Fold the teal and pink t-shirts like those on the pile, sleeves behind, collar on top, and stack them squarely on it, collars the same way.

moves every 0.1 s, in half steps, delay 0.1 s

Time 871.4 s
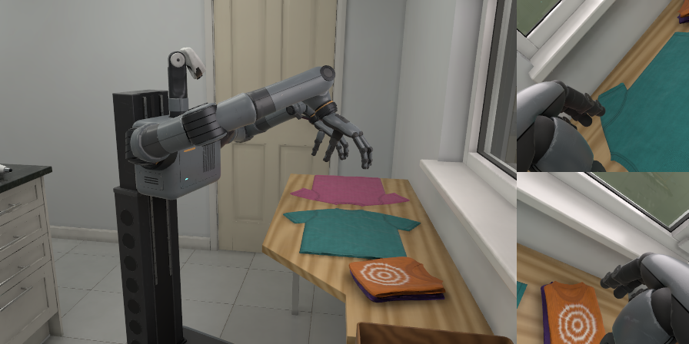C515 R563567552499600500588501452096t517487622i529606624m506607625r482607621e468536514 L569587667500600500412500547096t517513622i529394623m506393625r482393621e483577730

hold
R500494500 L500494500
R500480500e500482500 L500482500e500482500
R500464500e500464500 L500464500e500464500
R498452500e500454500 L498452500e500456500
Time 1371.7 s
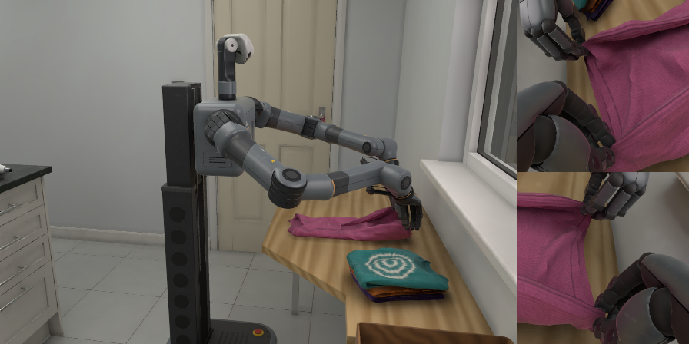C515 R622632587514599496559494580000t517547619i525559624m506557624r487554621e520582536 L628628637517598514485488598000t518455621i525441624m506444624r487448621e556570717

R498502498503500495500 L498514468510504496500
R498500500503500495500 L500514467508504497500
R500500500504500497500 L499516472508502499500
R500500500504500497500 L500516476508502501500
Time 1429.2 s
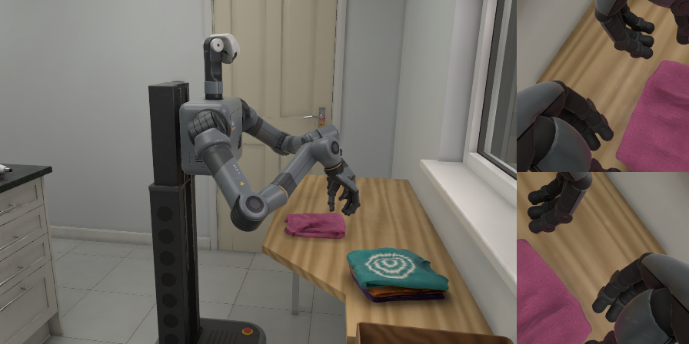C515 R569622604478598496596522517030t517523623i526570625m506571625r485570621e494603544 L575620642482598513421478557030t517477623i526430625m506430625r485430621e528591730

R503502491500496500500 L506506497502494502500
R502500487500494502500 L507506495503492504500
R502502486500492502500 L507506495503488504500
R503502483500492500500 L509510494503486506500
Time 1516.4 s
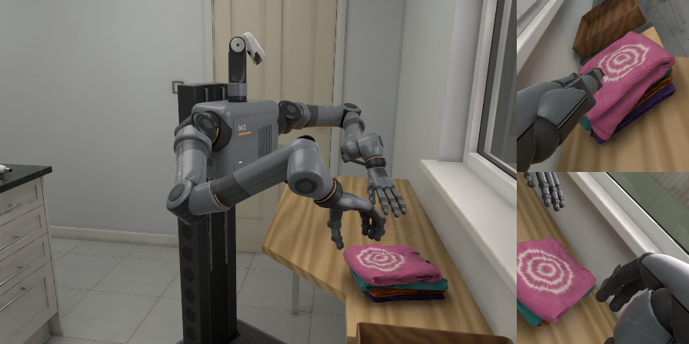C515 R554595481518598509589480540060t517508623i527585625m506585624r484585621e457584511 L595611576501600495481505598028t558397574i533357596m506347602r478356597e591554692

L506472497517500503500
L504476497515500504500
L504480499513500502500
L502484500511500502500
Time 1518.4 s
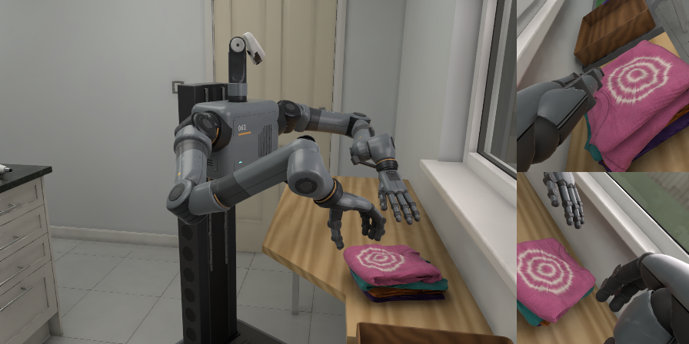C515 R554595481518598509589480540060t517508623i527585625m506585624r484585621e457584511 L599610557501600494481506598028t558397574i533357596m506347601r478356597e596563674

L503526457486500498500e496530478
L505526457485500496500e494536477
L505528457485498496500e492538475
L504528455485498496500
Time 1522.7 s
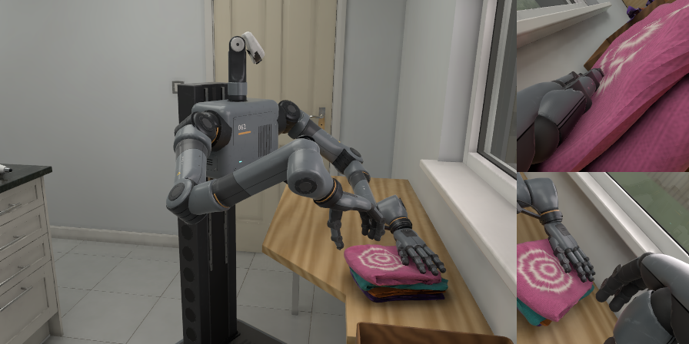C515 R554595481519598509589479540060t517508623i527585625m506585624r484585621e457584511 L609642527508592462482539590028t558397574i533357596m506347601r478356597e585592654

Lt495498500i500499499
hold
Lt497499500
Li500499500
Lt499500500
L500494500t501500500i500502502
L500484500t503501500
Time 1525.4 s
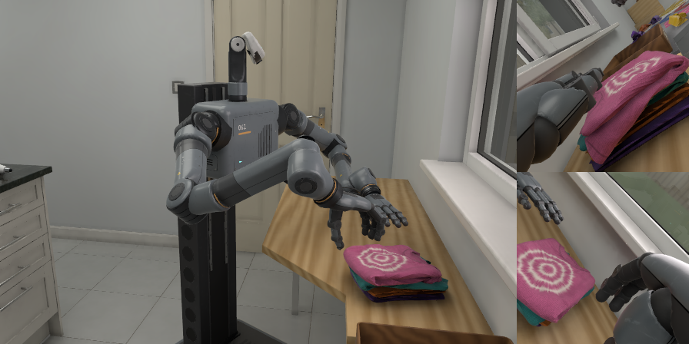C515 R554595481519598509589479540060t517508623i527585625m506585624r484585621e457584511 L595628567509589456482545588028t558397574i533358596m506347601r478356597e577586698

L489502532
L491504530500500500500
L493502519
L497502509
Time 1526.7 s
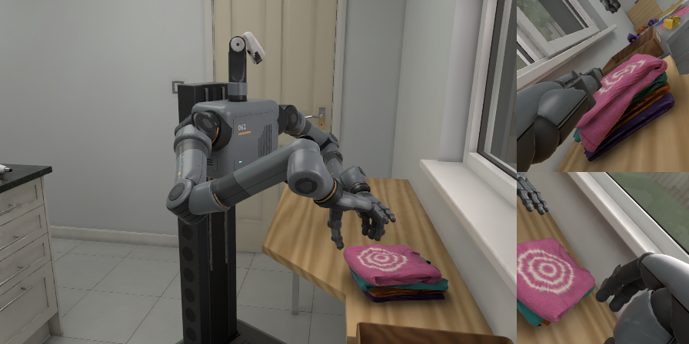C515 R554595481518598509589480540060t517508623i527585625m506585624r484585621e457584511 L588629575509589456482545587028t558397574i533358596m506347601r478356597e571587705

L461500484498500500500
L458500481
L456500479
L453500476e490532477
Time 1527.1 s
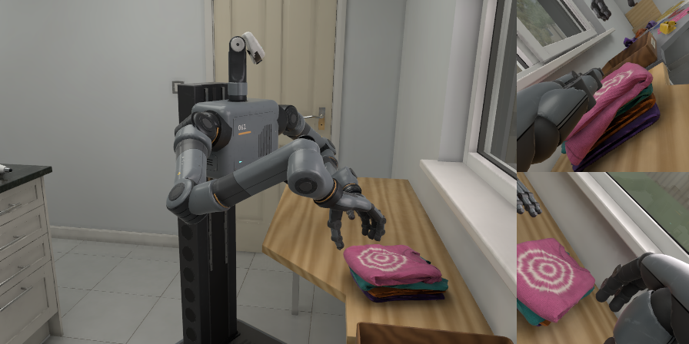C515 R554595481518598509589480540060t517508623i527585625m506585624r484585621e457584511 L580629571509589455482546587028t558397574i533358596m506347601r478356597e568593703

L452500472498502498500e489534473
L456500469e487536470
L458502467e484536466
L457502463e483538460
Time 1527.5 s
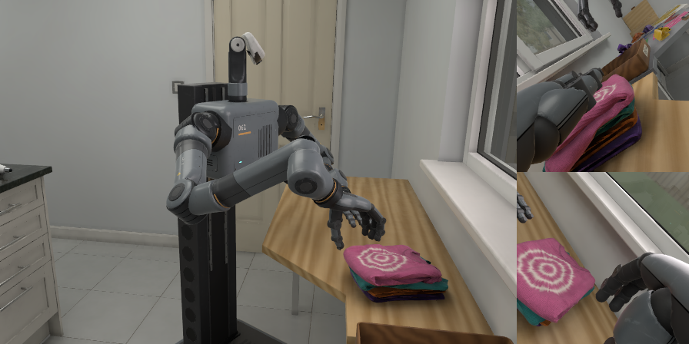C515 R554595481518598509589480540060t517508623i527585625m506585624r484585621e457584511 L570630565509588454483547587028t558397574i533358596m506347601r478356597e565601697

L460502458498500500500e484536456
L462506454e484536452
L461506450498500498500e479536449
L461508448496500499500e476534445
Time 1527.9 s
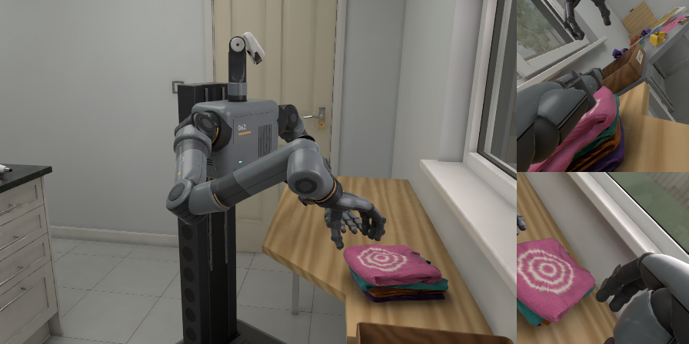C515 R554595481518598509589480540060t517508623i527585625m506585624r484585621e457584511 L561630555509588454483547586028t558397574i533358596m506347601r478356597e562609687

L462508446
L464510445498500500500
L468512445498500500500
L472514446
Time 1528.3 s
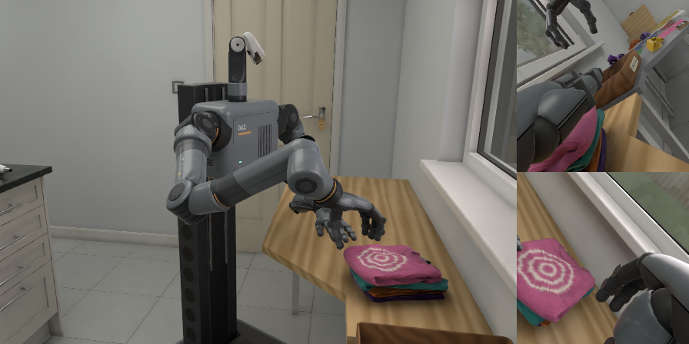C515 R554595481518598509589480540060t517508623i527585625m506585624r484585621e457584511 L553633543510587452483549586028t558397574i533358596m506347601r478356597e557616675

L479514449498500500500
L484514452
L488516453
L494518456
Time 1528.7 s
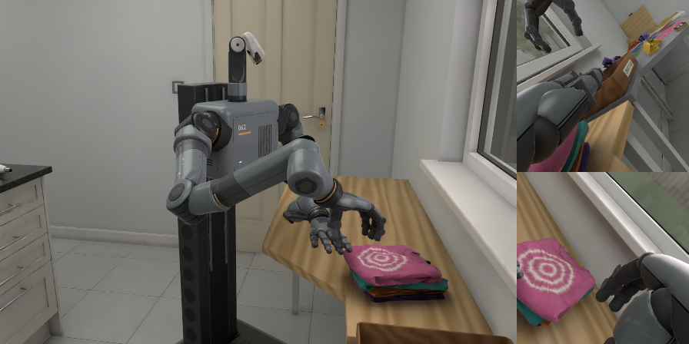C515 R554595481518598509589480540060t517508623i527585625m506585624r484585621e457584511 L549636531510587451483550585028t558397574i533358596m506347601r478356597e553619663

L499522460
L502522463
L504524467
L505522471
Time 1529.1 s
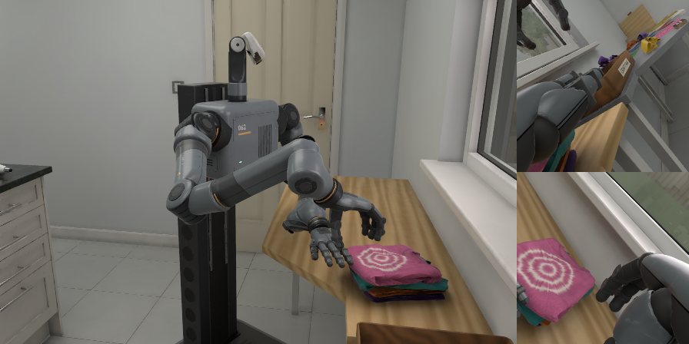C515 R554595481518598509589480540060t517508623i527585625m506585624r484585621e457584511 L548641522510587451483550585028t558397574i533358596m506347601r478356597e550620655

L507520472
L506518477
L507516483e501496484
L502508489
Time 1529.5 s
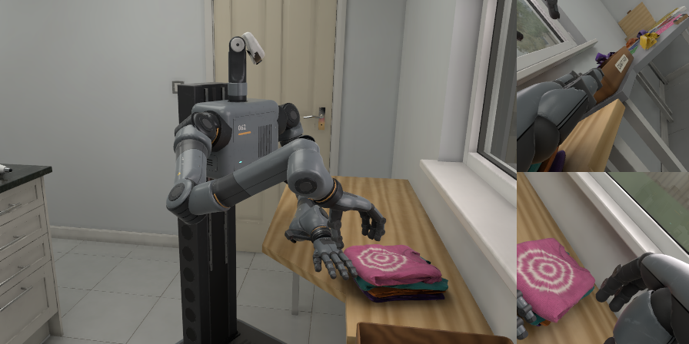C515 R554595481519598509589480540060t517508623i527585625m506585624r484585621e457584511 L550645516510587451483550585028t558397574i533358596m506347601r478356597e548620649

L502502498
hold
hold
L502502502
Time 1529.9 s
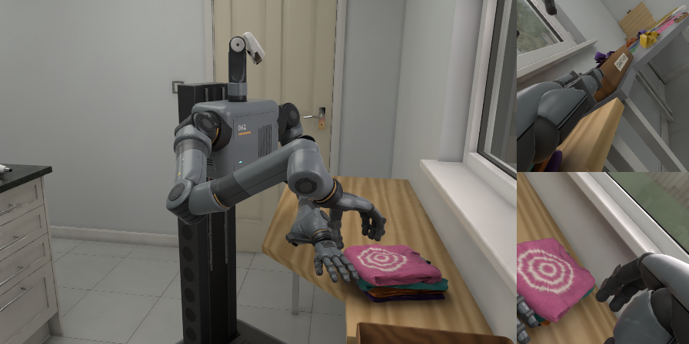C515 R554595481519598509589479540060t517508623i527585625m506585624r484585621e457584511 L550646515510587451483550585028t558397574i533358596m506347601r478356597e549619648

hold
L504504501502500500500
L506504501
L509504503
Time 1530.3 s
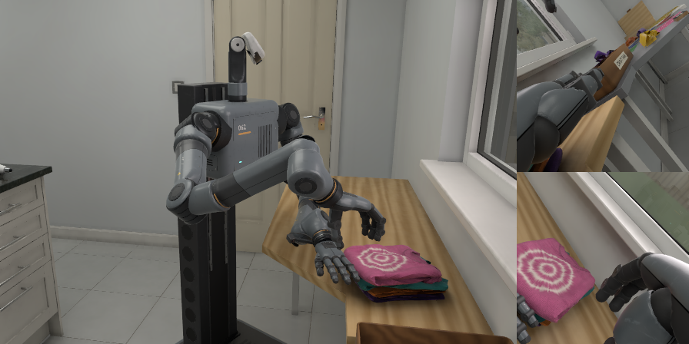C515 R554595481519598509589479540060t517508623i527585625m506585624r484585621e457584511 L551647515510587452483549585028t558397574i533358596m506347601r478356597e549619648

L511502502
L511500502
L511500502
L511500504
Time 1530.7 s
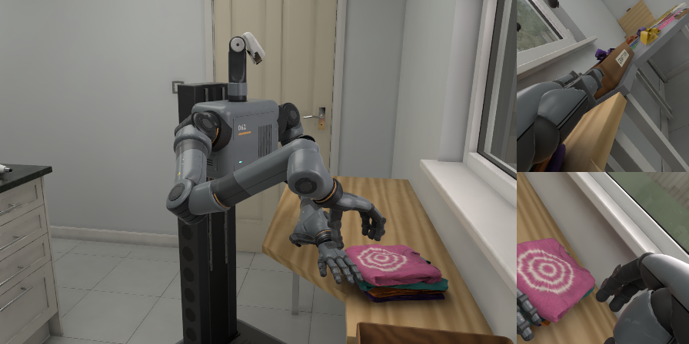C515 R554595481519598509589479540060t517508623i527585625m506585624r484585621e457584511 L553647515510587452483549585028t558397574i533358596m506347601r478356597e550619648

L511500502
L511500502
L509500503
L506498501
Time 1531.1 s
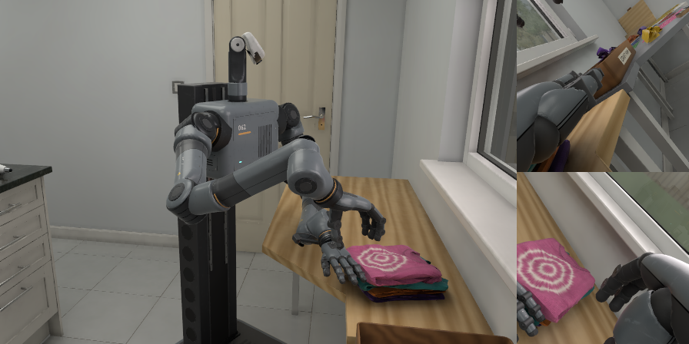C515 R554595481519598509589479540060t517508623i527585625m506585624r484585621e457584511 L556648516510587452483549585028t558397574i533358596m506347601r478356597e552619649

L506498501
hold
hold
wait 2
L487498498
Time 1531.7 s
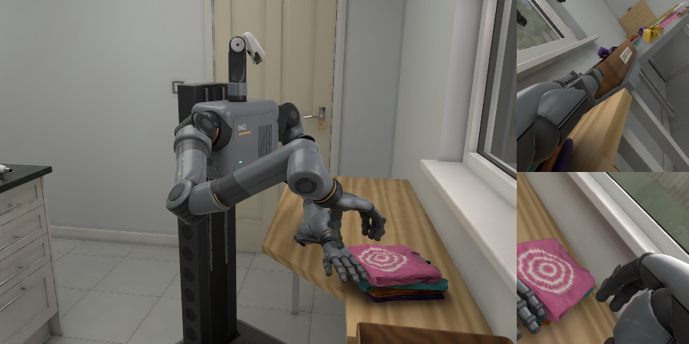C515 R554595481519598509589479540060t517508623i527585625m506585624r484585621e457584511 L557647516510587452483549585028t558397574i533358596m506347601r478356597e552618649

L477494496
L473492499
L474490502
L477488508498502500500
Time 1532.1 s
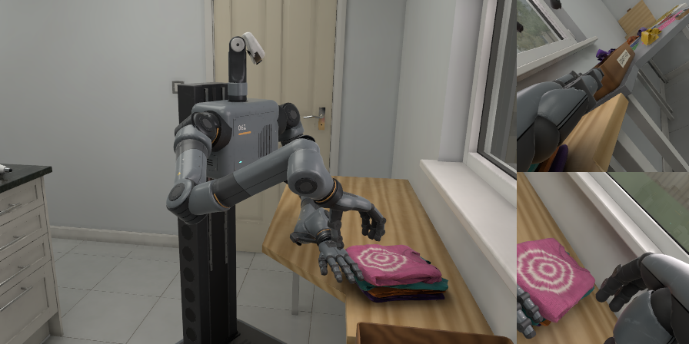C515 R554595481519598509589479540060t517508623i527585625m506585624r484585621e457584511 L553646516510587452483549585028t558397574i533358596m506347601r478356597e550619649

L482484515
L486480527498500500500
L488476537
L492476548498500500500
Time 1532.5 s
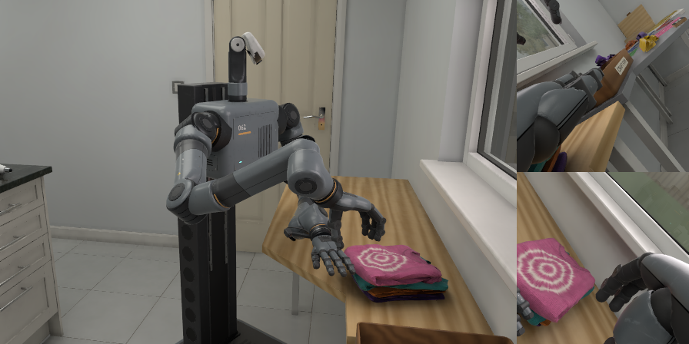C515 R554595481519598509589479540060t517508623i527585625m506585624r484585621e457584511 L549643519509586451484550585028t558397574i533358596m506347601r478356597e549620652

L495474554498500498500
L502474557498500498500
L506474558498500500500
L510476557496500501500e514492558
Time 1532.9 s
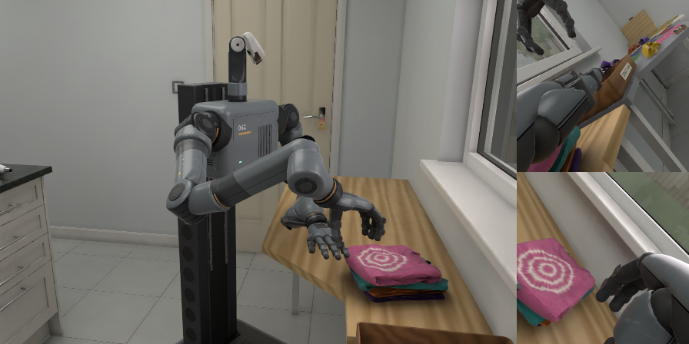C515 R554595481519598509589479540060t517508623i527585625m506585624r484585621e457584511 L547637530510585449484552584028t558397574i533358596m506347601r478356597e550621663

L516478556
L520480559496500499500
L525480563496500499500
L527482564496500499500
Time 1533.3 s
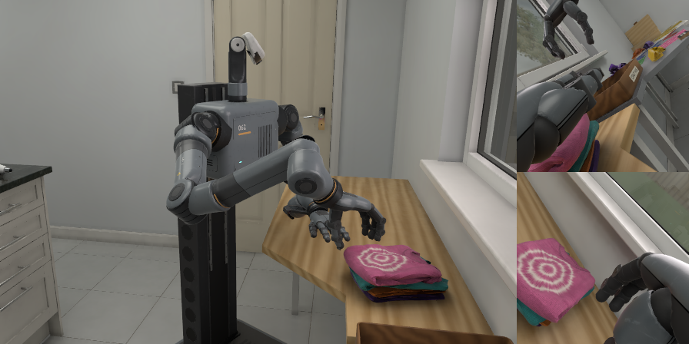C515 R554595481519598509589479540060t517508623i527585625m506585624r484585621e457584511 L550632543510584446484555582028t558397574i533358596m506347601r478356597e552618676

L529482564496500499500
L531484562496498501500
L534484557494498501500
L536484553494500499500
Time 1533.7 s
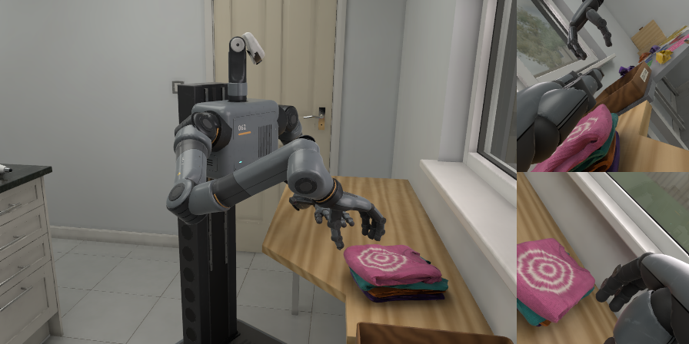C515 R554595481519598509589479540060t517508623i527585625m506585624r484585621e457584511 L556628557511582444484557580028t558397574i533358596m506347601r478356597e552613692

L534484545493500497500
L533486537494500499500
L534488531494500499500
L539488526496500499500
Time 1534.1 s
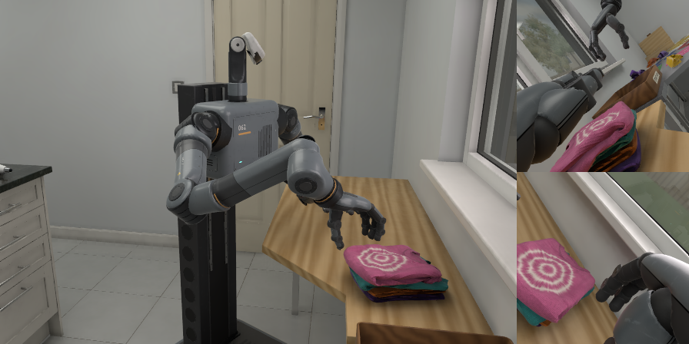C515 R554595481519598509589479540060t517508623i527585625m506585624r484585621e457584511 L563624567511579439485562577028t558397574i533358596m506347601r478356597e551606704

L545488523494498499500
L548488520494498499500
L552490517493500497500
L553492513493500497500
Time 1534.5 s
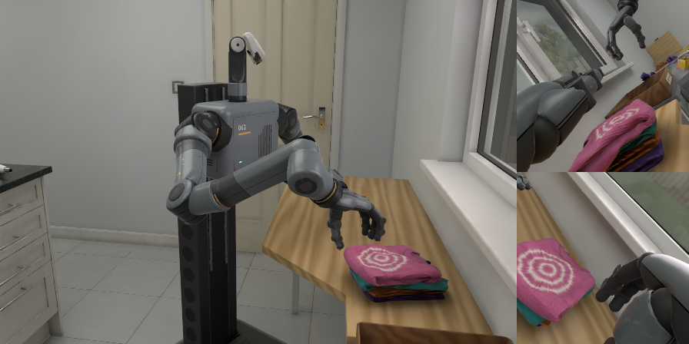C515 R554595481519598509589479540060t517508623i527585625m506585624r484585621e457584511 L572621573512576436485565574028t558397574i533358596m506347601r478356597e551602709

L553494511494500499500
L552494507494498499500
L552492505494498499500
L547494502494500499500
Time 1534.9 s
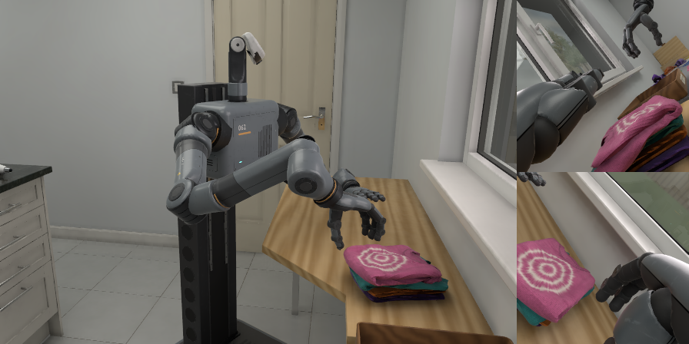C515 R554595481519598509589479540060t517508623i527585625m506585624r484585621e457584511 L584619575513572432486569571028t558397574i533358596m506347601r478356597e553600710

L545494500494500499500
L542496499496500499500
L538496499496500499500
L532496498496500499500
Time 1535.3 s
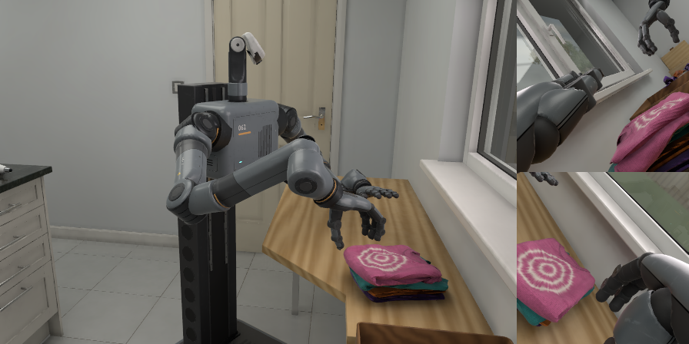C515 R554595481519598509589479540060t517508623i527585625m506585624r484585621e457584511 L594618575513569429487572568028t558397574i533358596m506347601r478356597e556599709

L528498497
L516498497
hold
hold
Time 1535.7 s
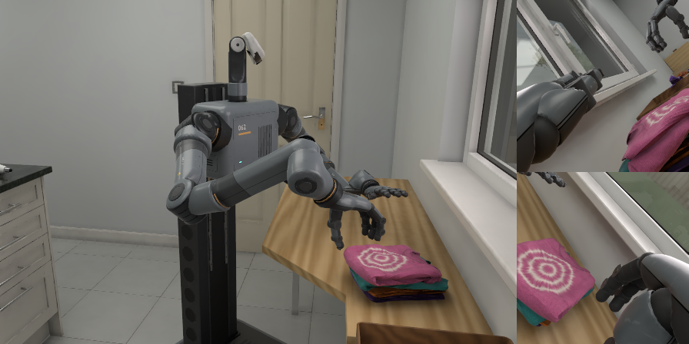C515 R554595481519598509589480540060t517508623i527585625m506585624r484585621e457584511 L600617575514568428487574567028t558397574i533358596m506347601r478356597e559598707

hold
L500500502
Lt501500500i500500501
L500500500t511508504i499504505m500502502
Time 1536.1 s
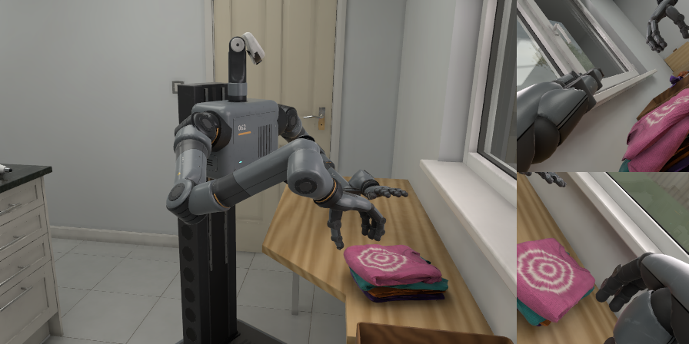C515 R554595481519598509589479540060t517508623i527585625m506585624r484585621e457584511 L600617575514568428487574567028t558397574i533358596m506347601r478356597e559598707

Lt523533520i498512513m500511510r501505506
L500500500498500500500t514563538i497528522m500525518r501513512
L500500500t481586545i497530521m500538519r503527520
Lt446585533i498521514m500535514r503530518
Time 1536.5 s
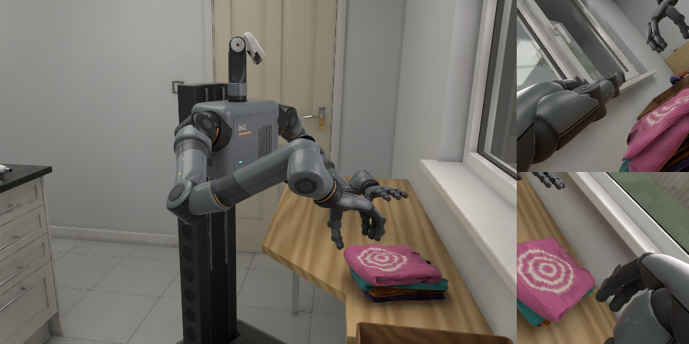C515 R554595481519598509589479540060t517508623i527585625m506585624r484585621e457584511 L600617575514567427487574566043t578423591i532369608m506358611r479361603e558599707

Lt444561514i499513507
Lt463534500m500509502r501513505
hold
Lt493505498i500502501m500502500r500504501
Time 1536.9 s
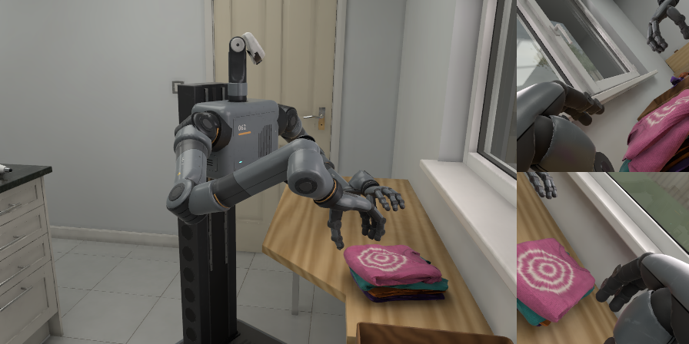C515 R554595481519598509589480540060t517508623i527585625m506585624r484585621e457584511 L600617575513567427487574566096t523508624i529393623m506392625r482390620e558599707

L501504494
L502508487500500498500t498499500i500502501m500503500r500503500
L501512484498500498500m500502500
L503514481t500497501i500503501m500503500r500503500
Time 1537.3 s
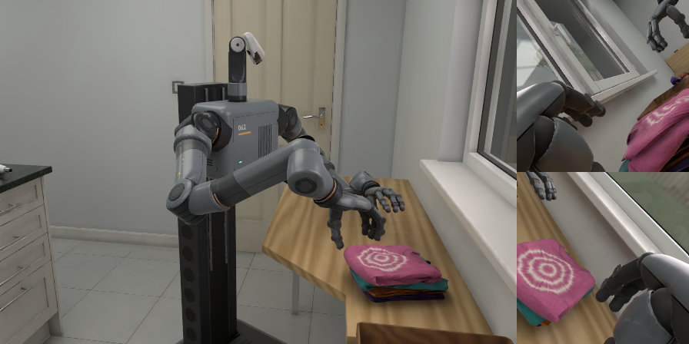C515 R554595481519598509589480540060t517508623i527585625m506585624r484585621e457584511 L600618574514567427487574566096t517512622i529395624m506394625r482394621e558600706

L502516477498498498500
L503518473496498499500t500497501i500503501m500502500r500502500
L505518471i500502500m500502500r500502500
L505518469498500498500t500497501i500503500m500502500r500502500
